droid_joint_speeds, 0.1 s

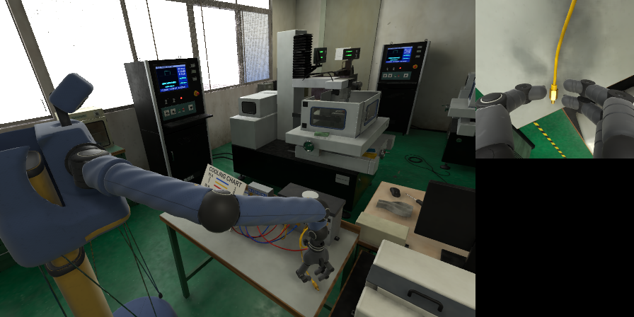R joints 83 72 -107 66 -67 7 112, 666 -862 881, 0 0 -100, 90 -44 0, 25, tips 0 -25 158, 15 23 160, -15 23 160. Torso joints 837. Base. Camera -9 -1223 1787, 58 71 -40, 75 -66 -7

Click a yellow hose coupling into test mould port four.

[-0.16, -0.06, 0.02, -0.09, 0.13, 0.03, 0.04, 0.84, 0.000, 0.000, 0.000, 0.000, 0.000, 0.000, 0.000, 0.000, 0.000, 0.026, 0.000, 0.000, 0.00]
